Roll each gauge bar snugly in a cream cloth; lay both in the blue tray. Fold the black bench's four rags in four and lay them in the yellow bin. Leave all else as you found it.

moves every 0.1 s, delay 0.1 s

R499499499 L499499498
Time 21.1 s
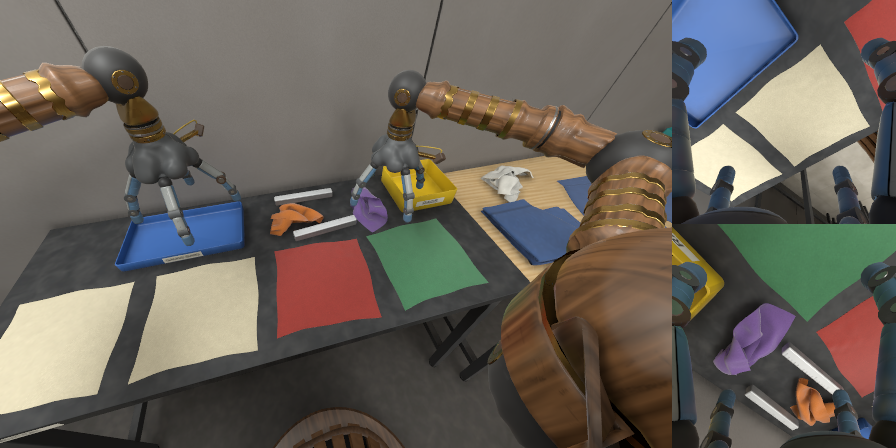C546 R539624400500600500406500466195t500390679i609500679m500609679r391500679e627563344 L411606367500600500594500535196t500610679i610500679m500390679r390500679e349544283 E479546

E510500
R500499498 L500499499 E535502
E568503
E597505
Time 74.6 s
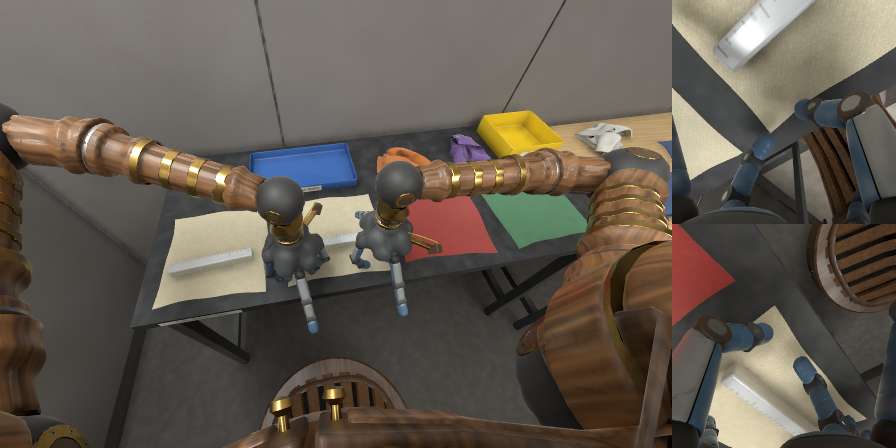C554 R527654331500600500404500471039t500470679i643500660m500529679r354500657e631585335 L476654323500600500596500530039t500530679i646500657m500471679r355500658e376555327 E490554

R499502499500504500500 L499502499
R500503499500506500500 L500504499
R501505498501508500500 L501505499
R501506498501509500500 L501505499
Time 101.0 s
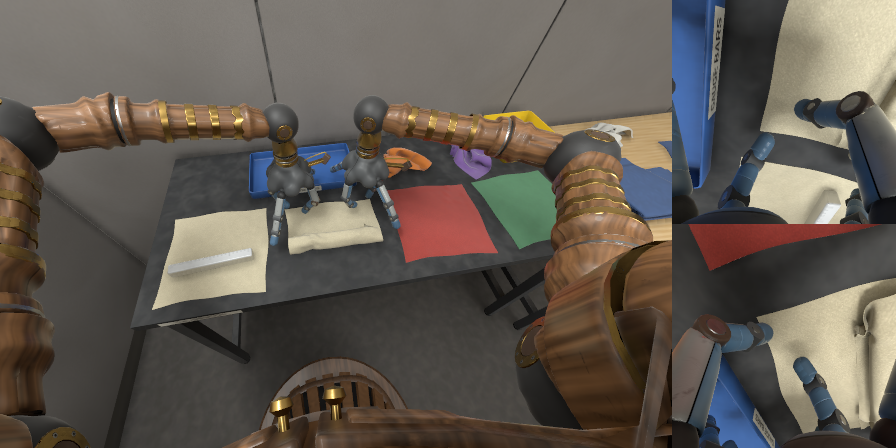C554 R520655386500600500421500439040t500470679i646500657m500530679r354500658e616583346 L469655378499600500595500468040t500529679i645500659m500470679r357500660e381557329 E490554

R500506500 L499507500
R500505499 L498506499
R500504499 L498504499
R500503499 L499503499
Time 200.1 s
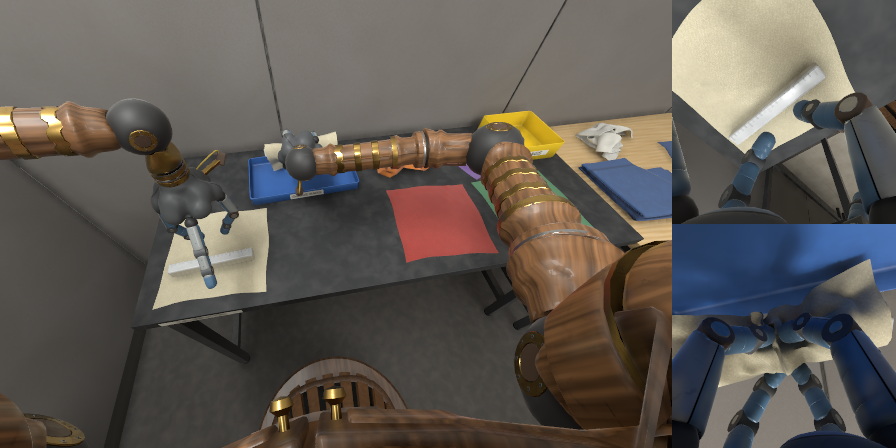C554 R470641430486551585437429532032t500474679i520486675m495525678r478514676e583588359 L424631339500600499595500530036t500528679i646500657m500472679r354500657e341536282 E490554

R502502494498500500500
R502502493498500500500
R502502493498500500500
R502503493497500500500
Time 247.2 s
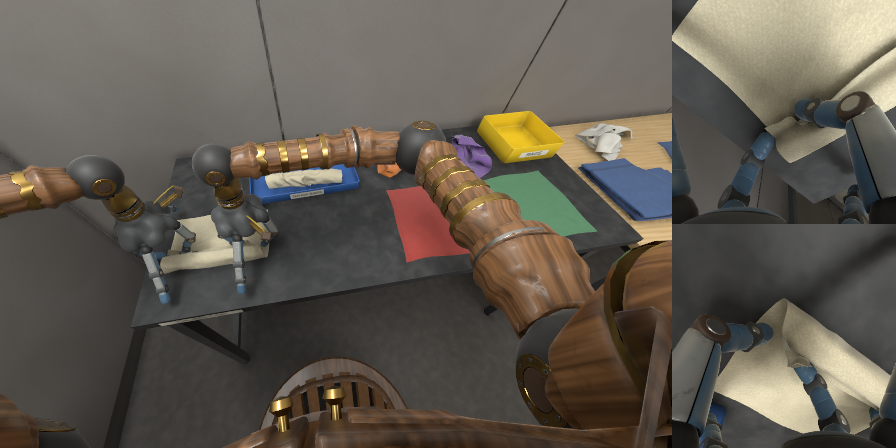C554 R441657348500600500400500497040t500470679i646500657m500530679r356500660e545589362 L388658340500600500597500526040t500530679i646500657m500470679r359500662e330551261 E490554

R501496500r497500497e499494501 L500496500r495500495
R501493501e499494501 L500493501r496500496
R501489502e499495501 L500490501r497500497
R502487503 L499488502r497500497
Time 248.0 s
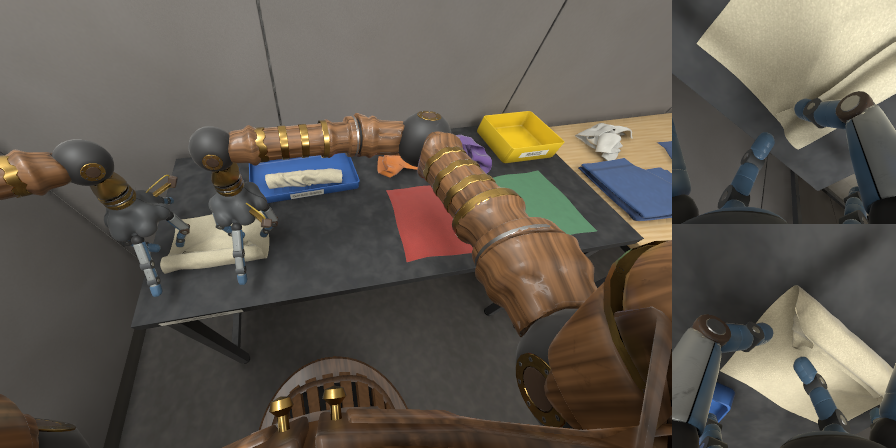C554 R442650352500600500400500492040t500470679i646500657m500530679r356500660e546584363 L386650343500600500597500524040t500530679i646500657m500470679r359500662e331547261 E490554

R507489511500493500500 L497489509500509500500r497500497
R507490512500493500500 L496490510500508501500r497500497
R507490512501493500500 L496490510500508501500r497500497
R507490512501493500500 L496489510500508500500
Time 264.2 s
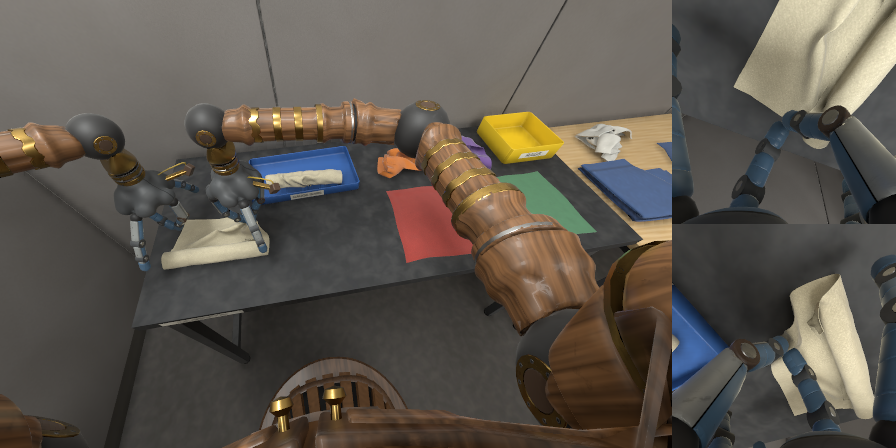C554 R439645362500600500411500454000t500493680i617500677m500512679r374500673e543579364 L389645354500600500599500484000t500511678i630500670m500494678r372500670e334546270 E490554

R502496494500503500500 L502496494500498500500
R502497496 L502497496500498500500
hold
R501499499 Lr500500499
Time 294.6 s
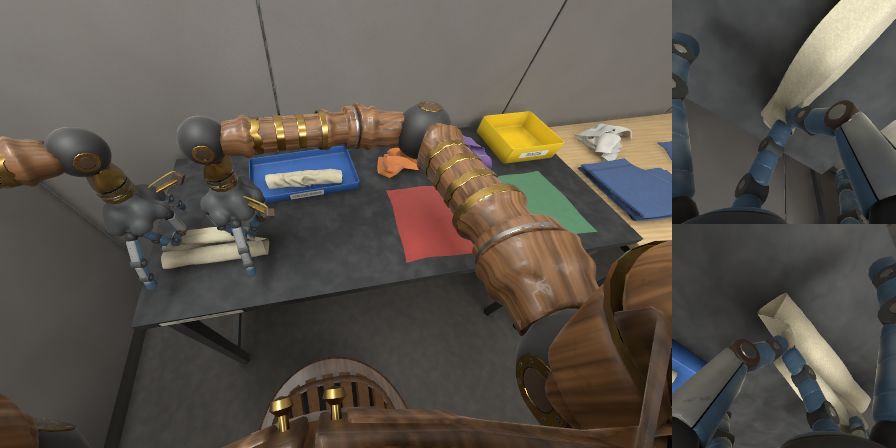C554 R442643346500600500403500476000t500493680i616500677m500511679r374500673e545580364 L392643339500600500600500506000t500517678i616500677m500499678r384500677e332542259 E490554

R503503490500504500500 L502502489500496501500
R503503490500504500500 L502502489500496500500
R503504491500505500500 L501503490500496500500
R503504491500505500500 L501503490500496500500
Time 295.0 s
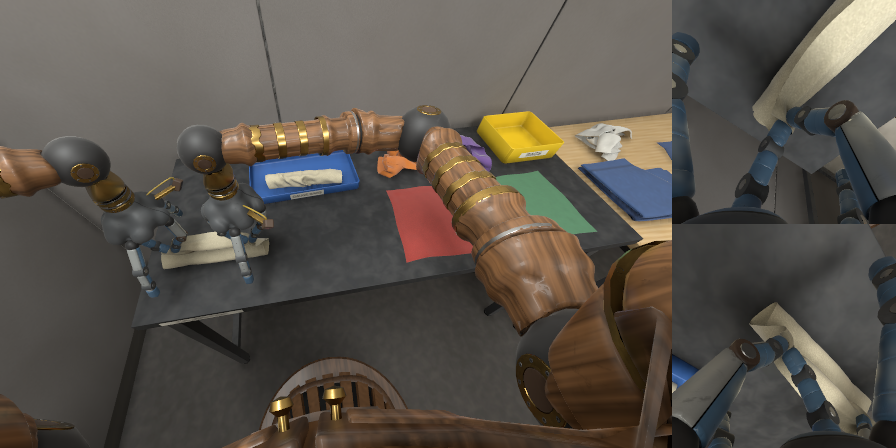C554 R443644343500600500402500481000t500493680i616500677m500511679r374500673e544581363 L392644335500600500599500511000t500517678i616500677m500499678r384500677e331542257 E490554

R503505491500504500500e500501500 L502504490500496500500
R503506491500504500500e498503499 L502505491500495500500
R503506492500504500500e500506499 L502506492500496500500
R503507493500503500500e499506499 L502507492500496500500
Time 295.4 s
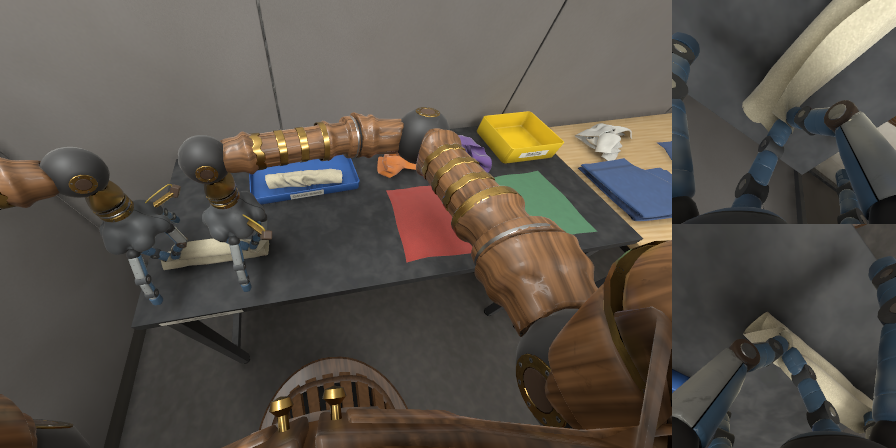C554 R443647339500600501401500488000t500493680i616500677m500511679r374500673e544583363 L393647331500600500598500518000t500517678i616500677m500499678r384500677e330543254 E490554

R503507494500503500500e499506499 L502507492500496500500
R502507493500504500500e499505499 L501507493500496500500
R502508494500504500500 L501507494500496501500
R502508495500503500500 L501508494500497501500
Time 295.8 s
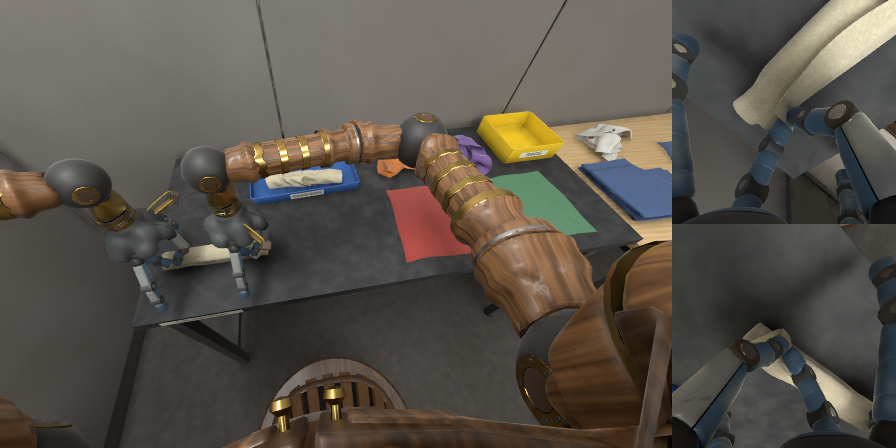C554 R444650336500600500400500494000t500493680i616500677m500511679r374500673e544585363 L393650328501600500597499524000t500517678i616500677m500499678r384500677e330545253 E490554

R502509496500502500500 L501509495500498500500
R502509496500502500500 L501509496500498500500
R502509495 L501508496
R503508496500501500500 L501508495500499500500
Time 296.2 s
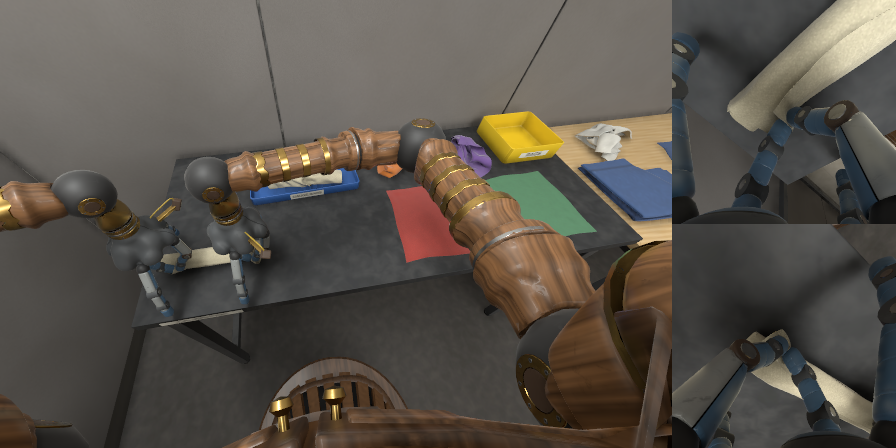C554 R444655335500600500400500497000t500493680i616500677m500511679r374500673e544588362 L393655327500600500596500528000t500517678i616500677m500499678r384500677e329547253 E490554

R503507496 L501507495
R502506496 L501505496
R502504497 L500504497500500501500
R502502498 L500503497
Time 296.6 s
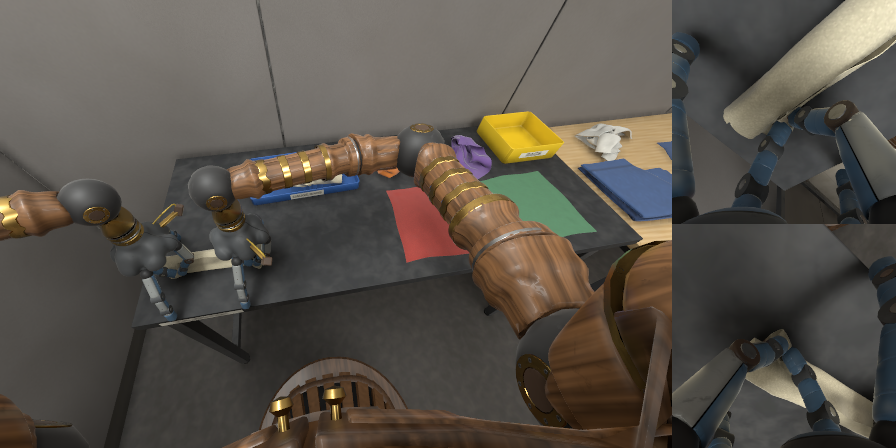C554 R444658333500600500400500498000t500493680i616500677m500511679r374500673e544590362 L394658325501600500596499529000t500517678i616500677m500499678r384500677e329550253 E490554

R502501499
hold
R502500499
hold
Rr496500497
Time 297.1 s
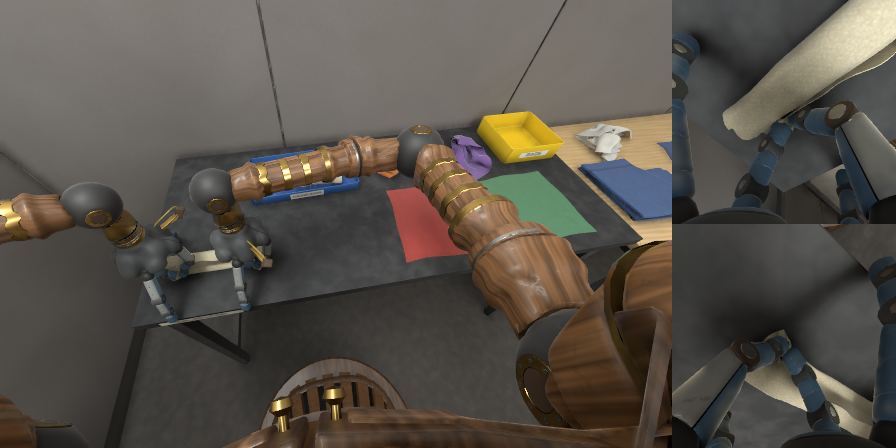C554 R444659333500600500400500498000t500493680i616500677m500511679r374500673e544591362 L394659324500600500596500528000t500517678i616500677m500499678r384500677e329550252 E490554

Rt500508493i507500496m500487491r495500496 Lt500493495i508500496m500508493r492500496
R502499500t500491498i520500488m500504497r486500490 Lt500503499i517500491m500488500r483500491
Rt500479501i521500487m500515500r486500490 Lt500510501i522500487m500477501r477500486
Rt500482500i516500489m499518501r481500485 Lt500511502i519500487m499471503
Rt500487501i513500490r489500491 Li515500489m499481502r486500490
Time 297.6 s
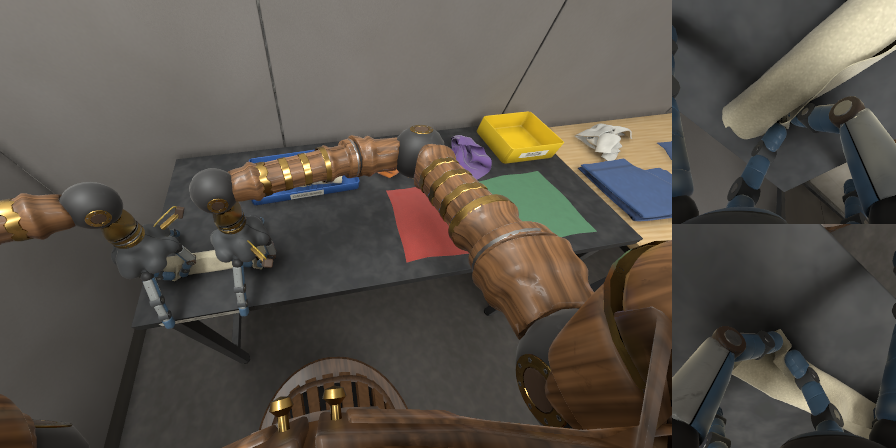C554 R445659333500600500400500498026t500476679i636500665m500522678r360500663e545591362 L393659324500600500596500529025t500526678i637500665m500481678r363500665e329550252 E490554

Rt500496499m500506501r495500495 Lt500502500r491500493
Ri506500495r498500498 Lm500498500
hold
R502499499 L500498499r498500498
hold
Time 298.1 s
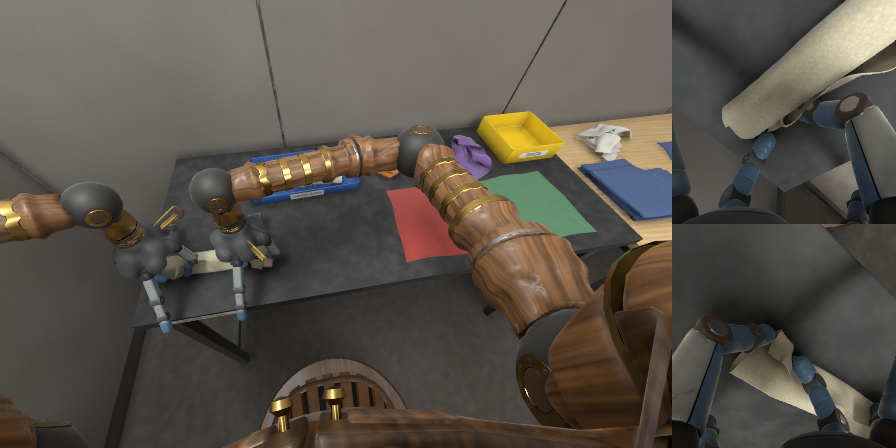C554 R444659333500600500400500498036t500472678i645500658m500528678r354500658e544591362 L393659324500600500596500529036t500528679i645500658m500472679r356500659e329550252 E490554

R502499500 L500498499
R502499500
R503498499 L500499499
L500499499
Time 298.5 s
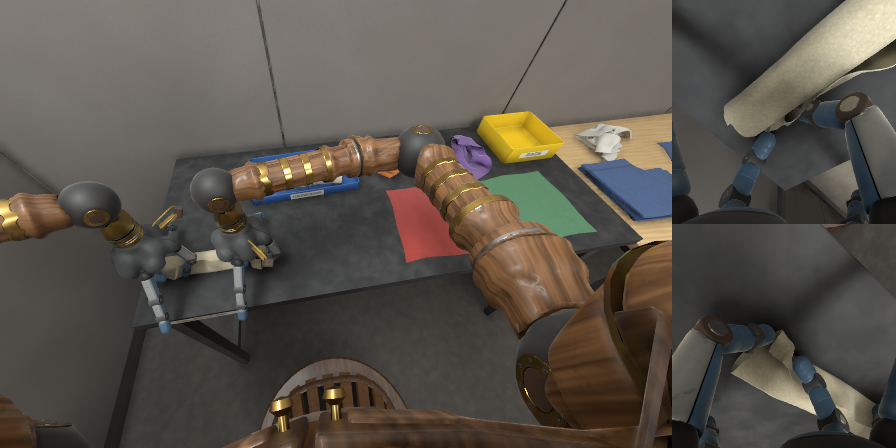C554 R445659333500600500400500498036t500472678i645500658m500528679r354500657e545591362 L393659324500600500596500528036t500528679i646500658m500472679r356500659e329549252 E490554

hold
hold
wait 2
R502497497 L501496497
R503493494 L500493494
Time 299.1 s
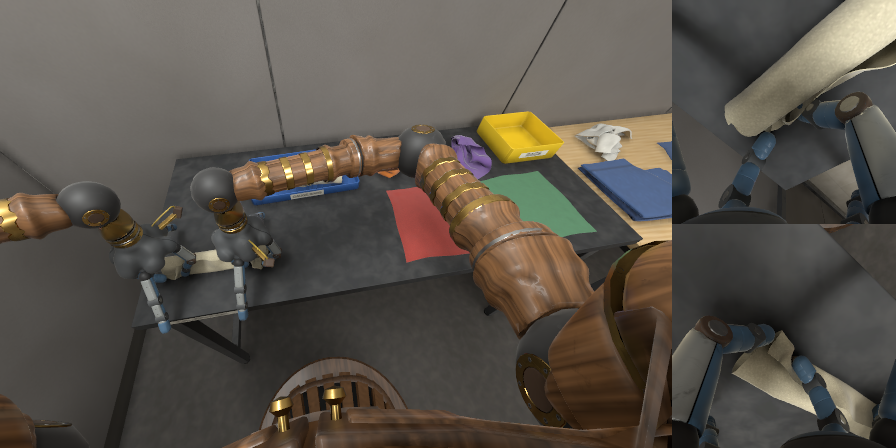C554 R445658333500600500400500498036t500472678i645500658m500528679r354500657e545591362 L393658324500600500596500528036t500528679i646500658m500472679r356500659e329549252 E490554

R504489492 L500491492
R505486492 L499489491
R506484497e501490502 L497486494
R508483502 L495484498
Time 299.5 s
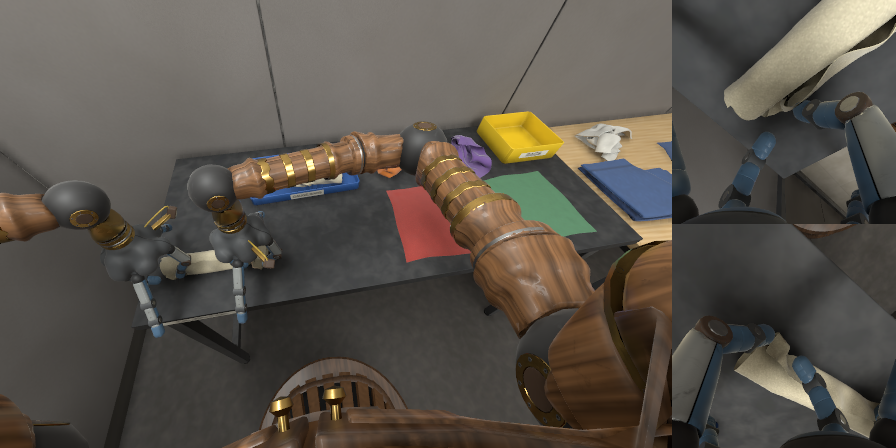C554 R447653330500600500400500498036t500472678i645500658m500528679r354500657e546589362 L392654321500600500596500528036t500528679i646500658m500472679r356500659e329546248 E490554

R510483506500499500500 L493483501
R512484507500497500500 L492484503
R513487508500493500500 L491486503
R515490509500488500500 L489488502
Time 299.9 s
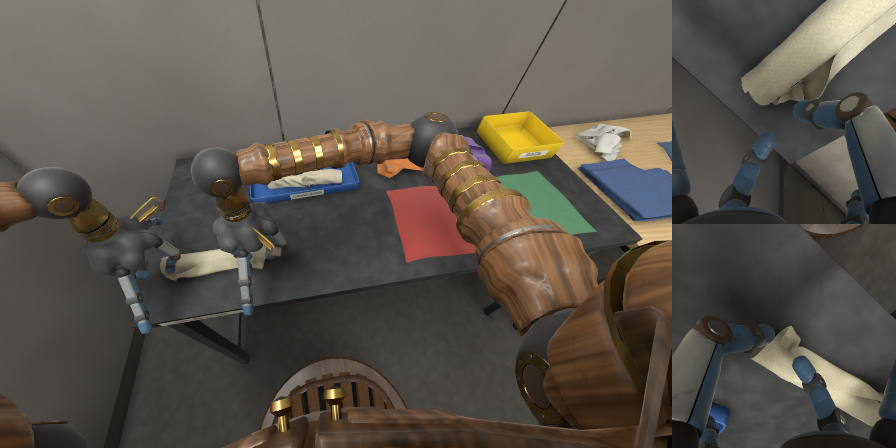C554 R452646333500600501400500493036t500472678i645500658m500528679r354500657e551584364 L387647322500600500596500528036t500528679i646500658m500472679r356500659e329541243 E490554

R516492510500485499500 L486490502
R516494511500485499500 L486491503
R516494511500486500500e517494501 L486491504
R517494510500486500500e518492501 L486491504
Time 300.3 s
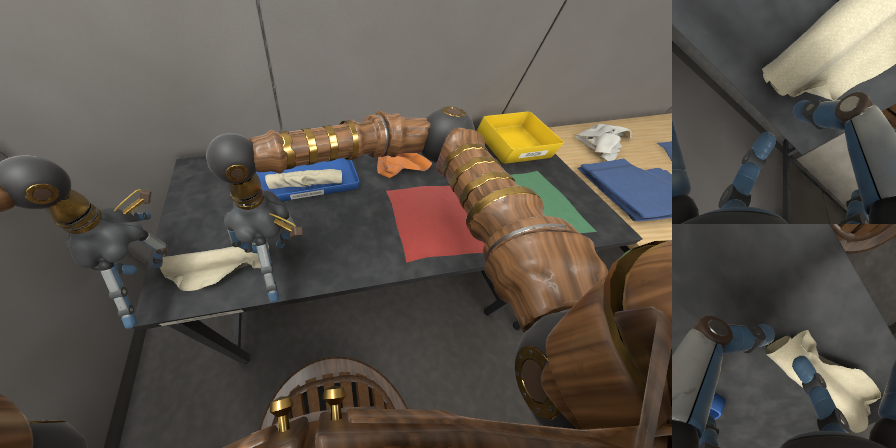C554 R458643338500600500404500473036t500472678i645500658m500528679r354500657e557582364 L382643324500600500596500528036t500528679i646500658m500472679r356500659e329539240 E490554

R517494510500486500500 L485491503
R517494511500486500500 L486492503
R517494511500486500500 L486492503
R516494510500487500500 L486492503
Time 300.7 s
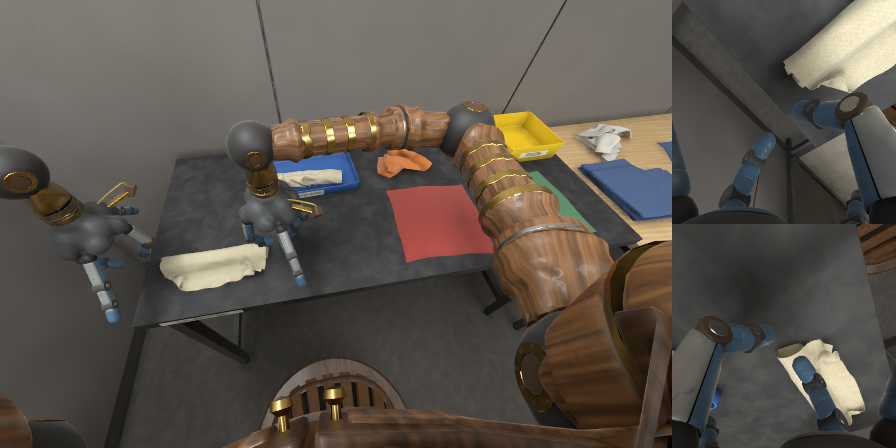C554 R465641343500600500412500452036t500472678i645500658m500528679r354500657e566579364 L375640326500600500596500528036t500528679i646500658m500472679r356500659e330537237 E490554

R514494509500488499500 L487492503
R512495507500490499500 L490493502
R509497505500493500500 L493495501
R507498503500496500500 L496497500
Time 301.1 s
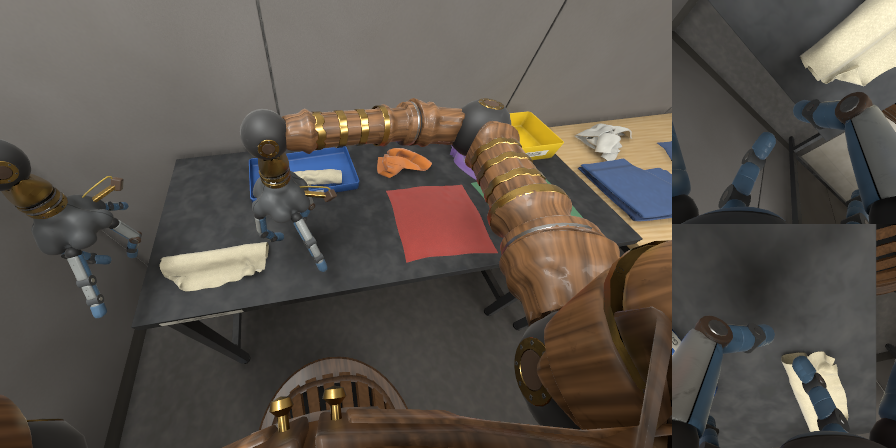C554 R470639346500600500422500438036t500472678i645500658m500528679r354500657e572578364 L369637327500600500596500528036t500528679i646500658m500472679r356500659e330536235 E490554

R504499501500498500500 L499498500
hold
hold
hold
R499499499501503500500t500494500m500506500 L501498503500497500500
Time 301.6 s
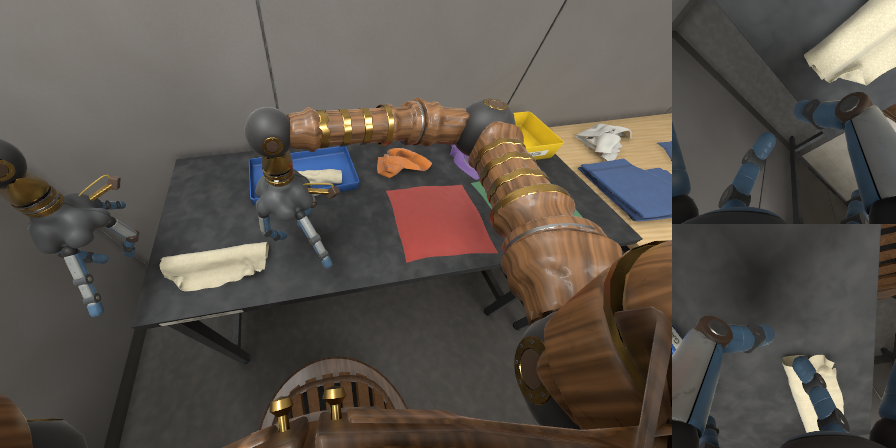C554 R471639347500600500424500435036t500472678i645500658m500528679r354500657e574578363 L368637327500600500596500529036t500528679i646500658m500472679r356500659e330536235 E490554

R496499498501506500500t500491500m500509500 L500498507500494500500
R493499498500509500500e491497502 L499498511500491500500
R491499498500512500500 L497497514500488500500
R490498497500514500500 L497496516500486500500
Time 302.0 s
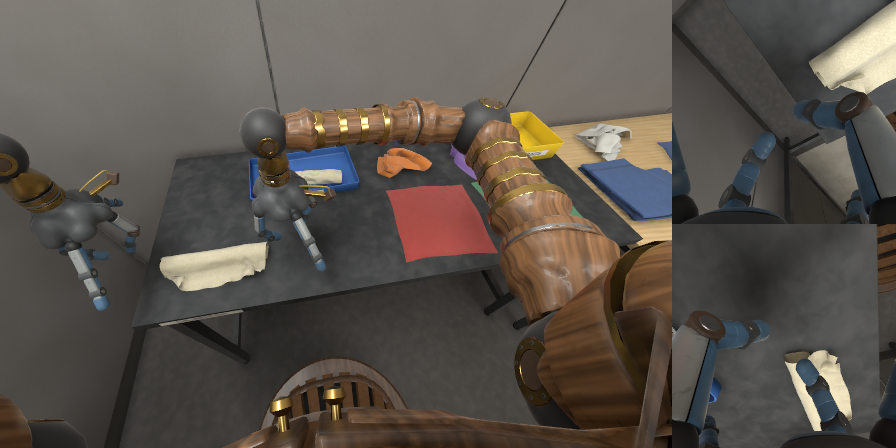C554 R469638347500600500417500444052t500464678i645500658m500536678r354500657e570576364 L368636331500600500592500539036t500528679i646500658m500472679r356500659e330535239 E490554

R489498496500514500500 L497496517501486500500
R489499496500514501500 L497496517501486501500
R489499496500514501500 L497496517500485501500
R489499497500515500500 L497496518500485500500
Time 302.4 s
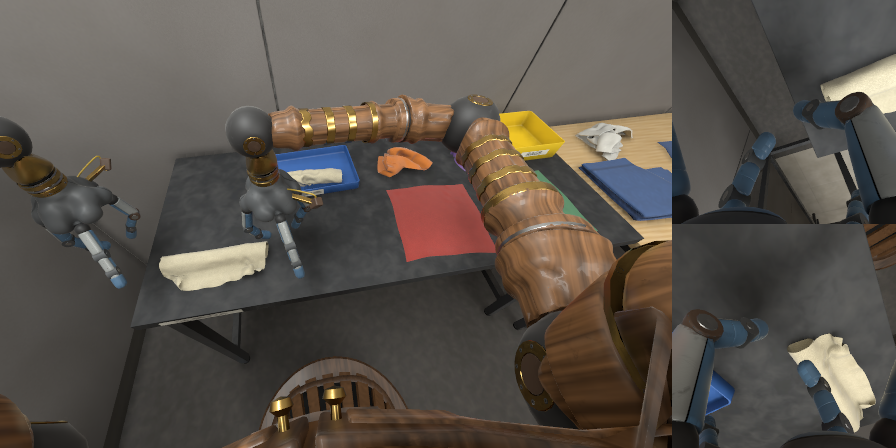C554 R463637346500600500407500464054t500463678i645500658m500537679r354500657e565577365 L366634339500600500581500558036t500528679i646500658m500472679r356500659e331534246 E490554

R489499497500515500500 L497497518501486500500
R489498496500514500500 L497497517501486500500
R489498496500514501500e488498500 L497496517500486500500
R488499496500514501500e488498500 L497496517500485501500
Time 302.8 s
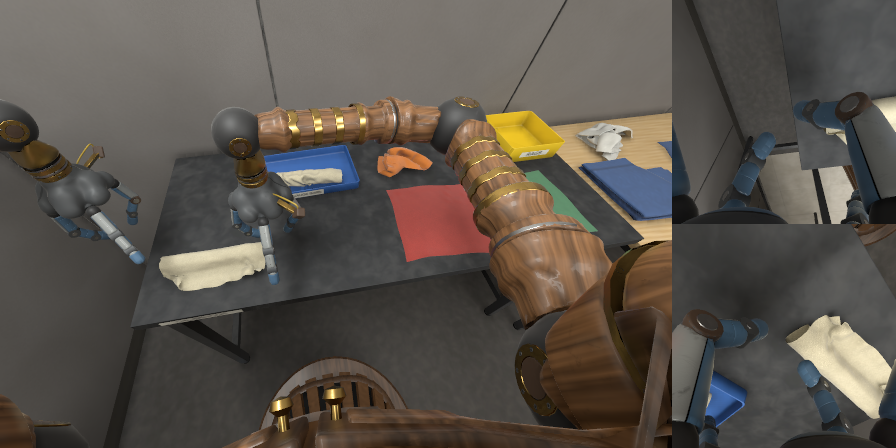C554 R459637345501600500401501483054t500463678i645500658m500537679r354500657e560578365 L364633346501600500568500573036t500528679i646500658m500472679r356500659e332534251 E490554

R489499497501514500500e487500500 L498496518500485501500
R489499497500515500500 L498496518501486501500
R489498497500515501500 L498496517501486500500
R489499496500514501500 L499497516500486500500
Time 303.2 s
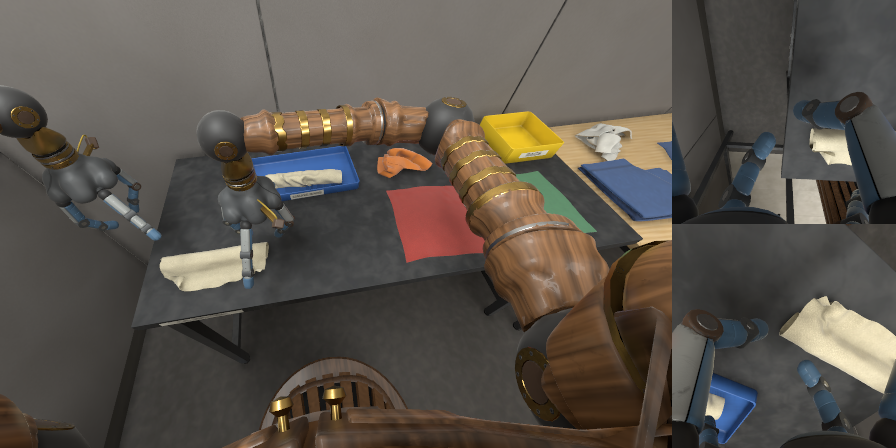C554 R453638343500600500400500506054t500463678i645500658m500537679r354500657e554578364 L363633355500600500549500587036t500528679i646500658m500472679r356500659e333534258 E490554

R489499496500514500500 L500497517500486501500
R489500497500514500500 L502498518501486501500
R489500496500514500500 L505499518501485500500
R489500496500514500500 L507499518500485500500
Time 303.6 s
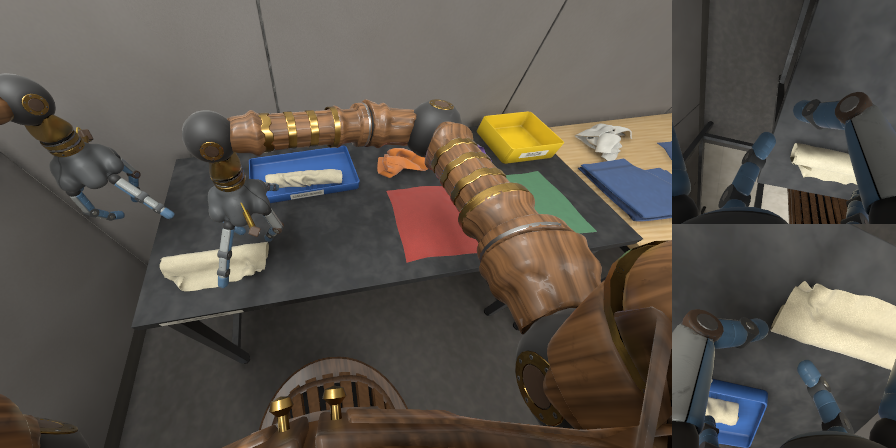C554 R448638342500600500404500529054t500463678i645500658m500537679r354500657e549579364 L362632363500600500529500596036t500528679i646500658m500472679r356500659e335534265 E490554

R489500497501515501500e489499499 L509499519500486500500
R488500496501515501500 L512500519501486501500
R488500496500514501500 L514501519501486501500
R487502496500514500500 L514501518500486500500
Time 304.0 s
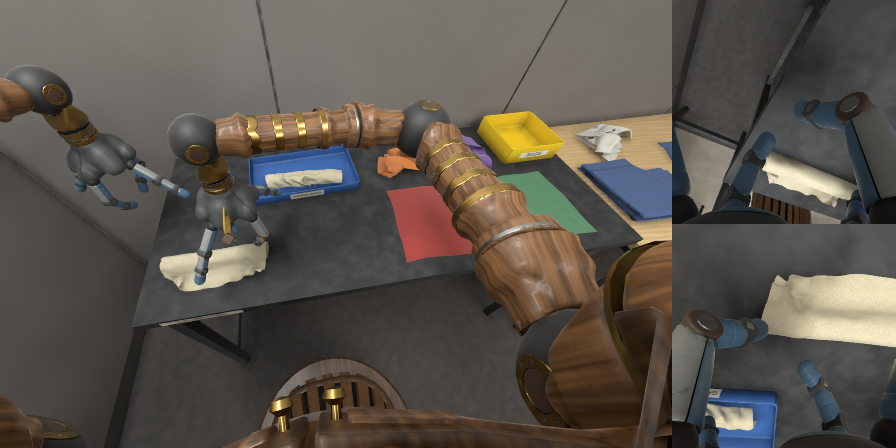C554 R442638341500600500413500550054t500463678i645500658m500537679r354500657e543579363 L366633371500600500506500600036t500528679i646500658m500472679r356500659e339534274 E490554

R486503496500514500500 L514501519500485500500
R485502496500514501500 L514501519501485500500
R486502497501515501500 L515501518501486500500
R486503496501515501500e486500497 L515502518500486501500
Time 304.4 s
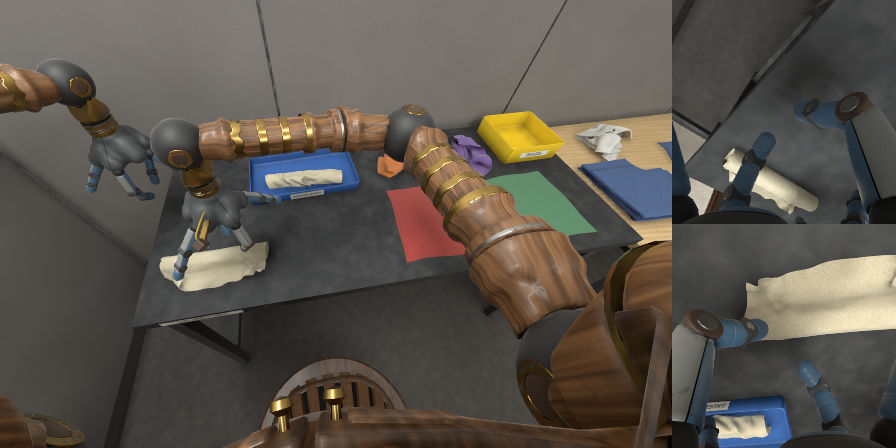C554 R435639340500600500427500568054t500463678i645500658m500537679r354500657e536580362 L372634380500600500483500598036t500528679i646500658m500472679r356500659e343535283 E490554

R486504495500514500500 L515502519500486501500
R486503496500514500500 L515501519501486500500
R486503496500514501500 L514501518501485500500
R486503496500514501500 L514501518501485500500
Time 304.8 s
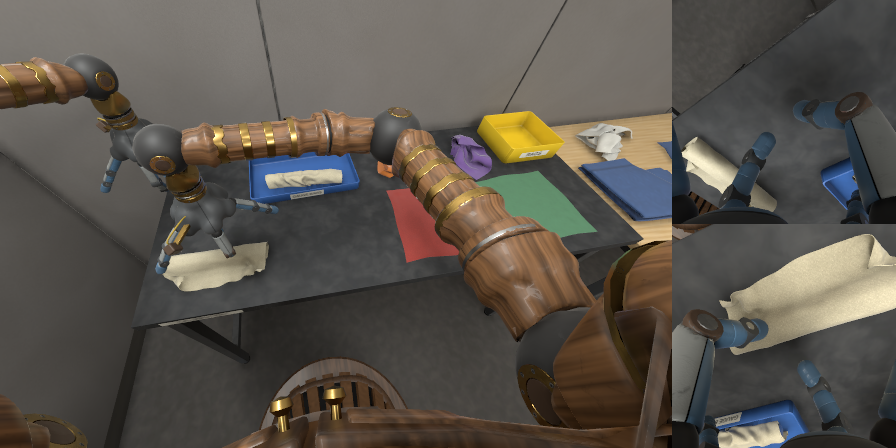C554 R428641338501600500447500585054t500463678i645500658m500537679r354500657e528581360 L378635390500600500458500591036t500528679i646500658m500472679r356500659e349536294 E490554

R486504496500514501500 L515501519500486500500
R486504496501515501500 L515501519500486500500
R486504496501515500500 L515502519501486501500
R487504496500514500500e487501495 L514502518501486501500
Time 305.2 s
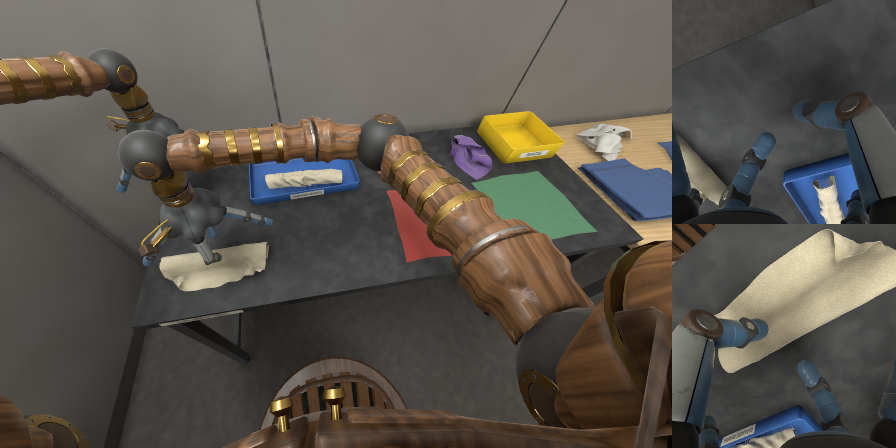C554 R422643337500600500465500594054t500463678i645500658m500537679r354500657e523583358 L384636398501600499441501581036t500528679i646500658m500472679r356500659e354537301 E490554

R489506497500513501500 L514501517500486500500
R493510498501508501500 L512501515500488500500
R497514498 L511501513501490500500
R499512499 L508499509501493500500
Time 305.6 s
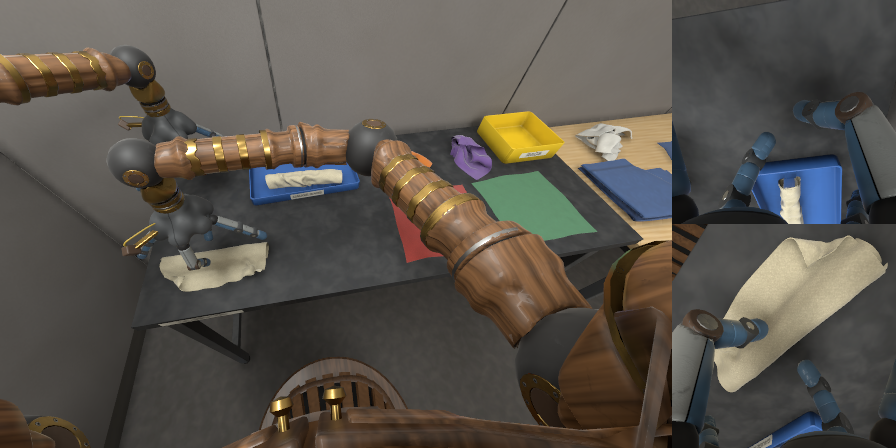C554 R416647336501600500482500598054t500463678i645500658m500537679r354500657e518584356 L389638405500600499425501567036t500528679i646500658m500472679r356500659e360539309 E490554

R501508499 L505499505501495501500
R501504499 L503499502
hold
R501499499 L501499499500500500500
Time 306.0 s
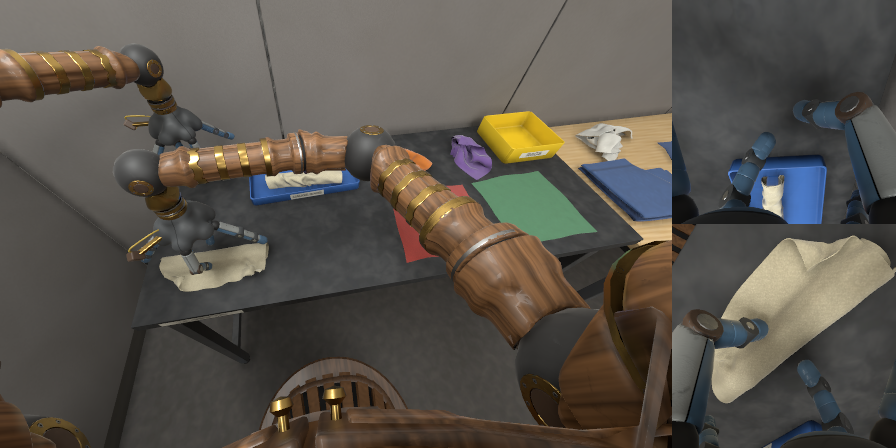C554 R416651336500600501482500598054t500463678i645500658m500537679r354500657e518587355 L391638409500600500420500560036t500528679i646500658m500472679r356500659e362539311 E490554

L501499499
hold
R501500500
R502502499
R502504499
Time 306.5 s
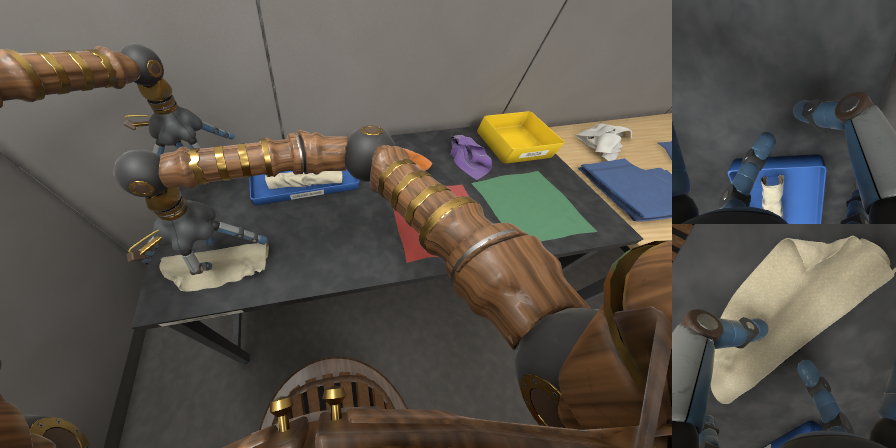C554 R416651336500600501482499598054t500463678i645500658m500537679r354500657e518587355 L391638409500600500420500560036t500528679i646500658m500472679r356500659e362539311 E490554

R501505500
R501506500
R502507499
R502507499
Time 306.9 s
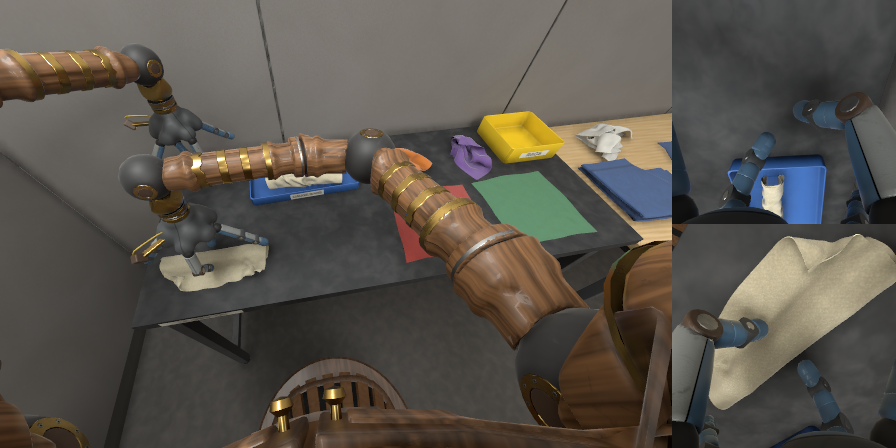C554 R416655336500600501482500598054t500463678i645500658m500537679r354500657e518589355 L391638409500600500420500560036t500528679i646500658m500472679r356500659e363539311 E490554

R501507499e499502499
R501506499
R501504499
R501503499
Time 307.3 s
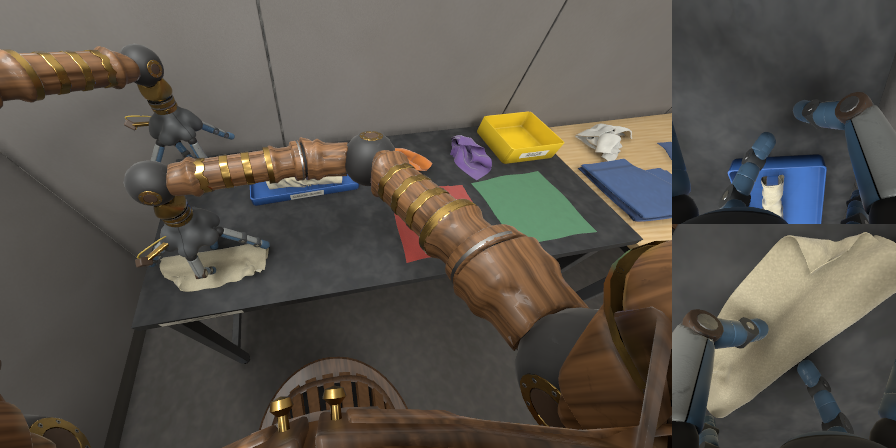C554 R416658336500600501482499598054t500463678i645500658m500537679r354500657e518590355 L391638409500600500420500560036t500528679i646500658m500472679r356500659e362539311 E490554

R501501499
hold
hold
Rt500505501i501500499m500496500r497500497
Rt500507500
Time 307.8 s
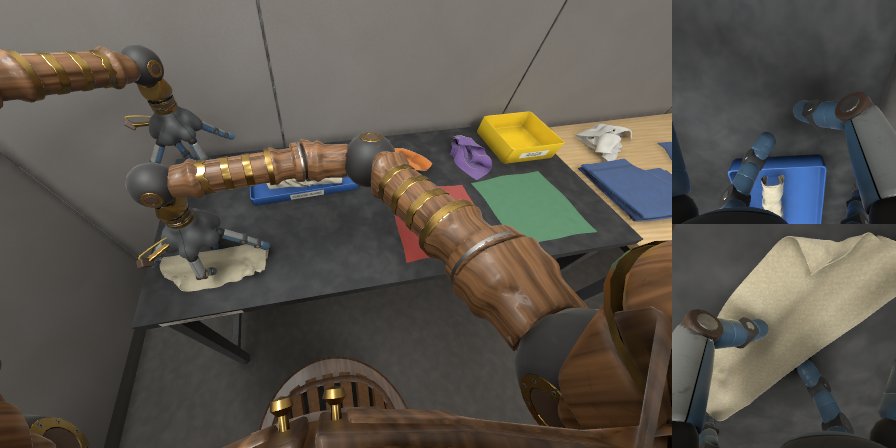C554 R416658336500600501482499598053t500463678i645500658m500537679r354500657e518591355 L391638409500600500420500560036t500528679i646500658m500472679r356500659e362539311 E490554

Rt500507500
Rt500507500m500496501r498500498
Rt500507500
Rt500507499m500496500
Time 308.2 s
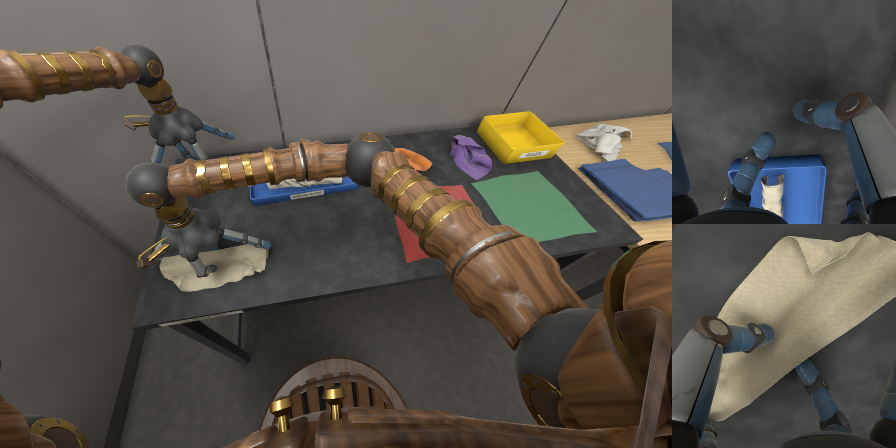C554 R416658336500600501482499598038t500474679i646500657m500531680r351500654e518591355 L391638409500600500420500560036t500528679i646500658m500472679r356500659e362539311 E490554

Rt500507499m500496500
Rt500507499m500496500
Rt500507499m500496500
Rt500507499m500496500
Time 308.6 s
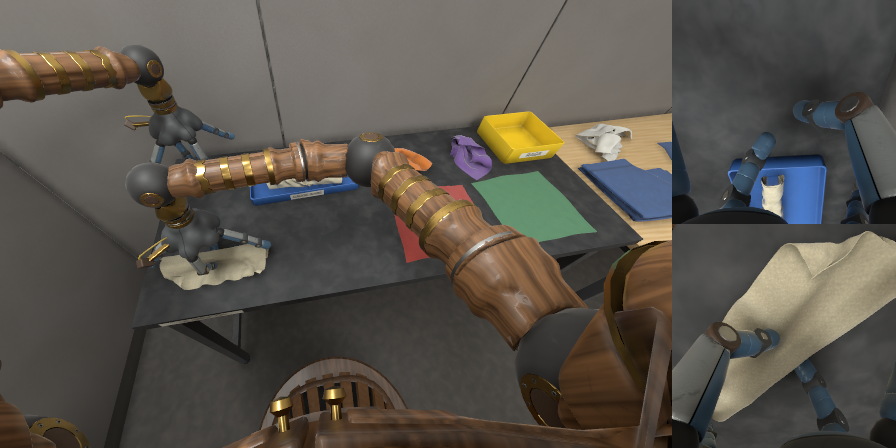C554 R416658336500600501482499598029t500480679i646500657m500529680r350500654e518591355 L391638409500600500420500560036t500528679i646500658m500472679r356500659e362539312 E490554

Rt500507499m500496500
Rt500507498m500495499
Rt500509497
Rt500510496m500493498
Rt500510496
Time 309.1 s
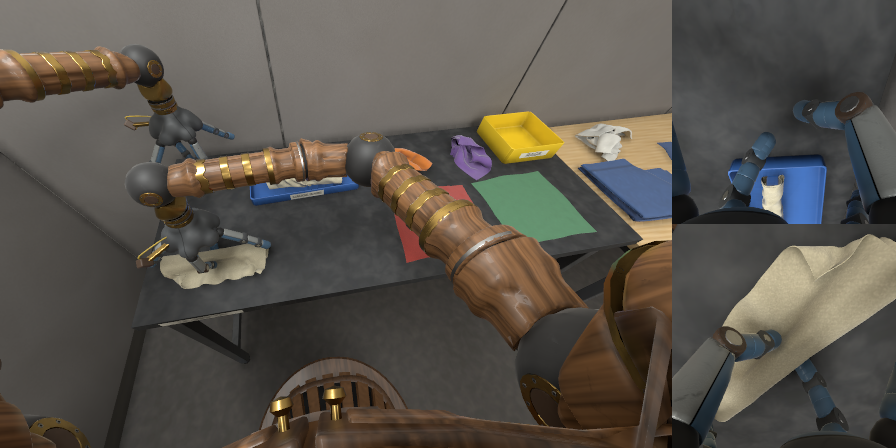C554 R416658336500600501482499598028t500483680i646500657m500531682r350500654e518590355 L391638409500600500420500560036t500528679i646500658m500472679r356500659e362540312 E490554

Rt500511495m500493498
Rt500512495
Rt500512494
Rt500512494
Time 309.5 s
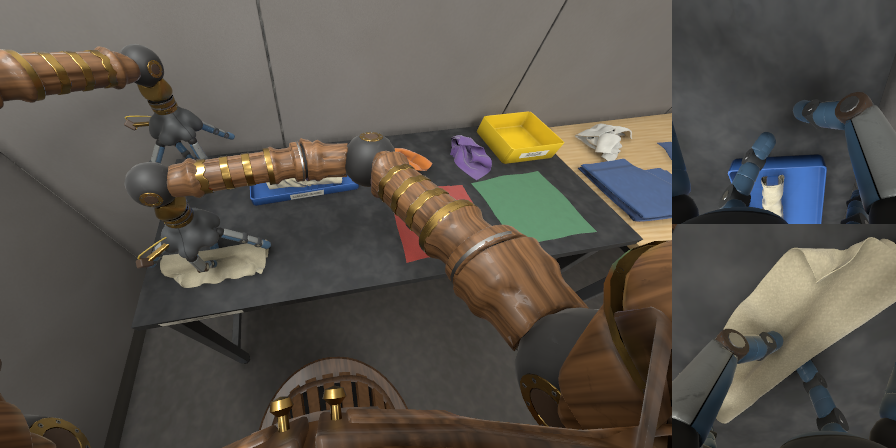C554 R416658336500600501482499598028t500485680i646500657m500533683r350500654e518590355 L391638409500600500420500560036t500528679i646500658m500472679r356500659e362540312 E490554

Rt500513493m500492497
hold
hold
Rt500512493m500492497
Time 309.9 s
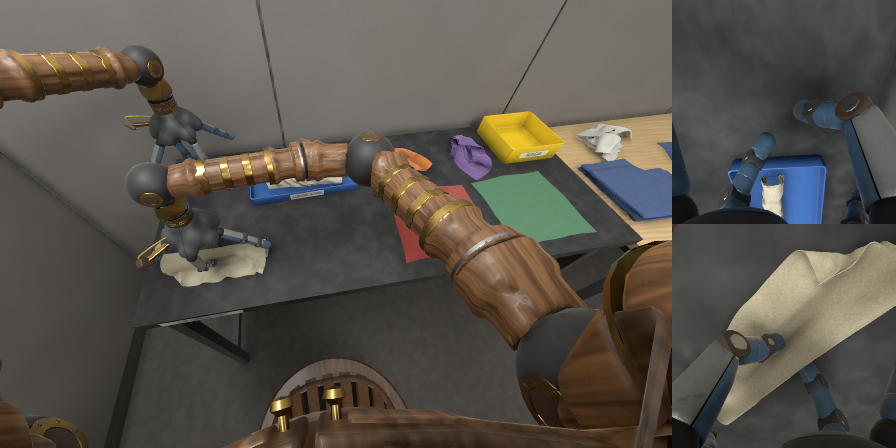C554 R416658336500600501482499598028t500488679i646500657m500536683r350500654e518590355 L391638409500600500420500560036t500528679i646500658m500472679r356500659e362540312 E490554

hold
Rt500512494
Rt500511494m500492497
Rt500511494
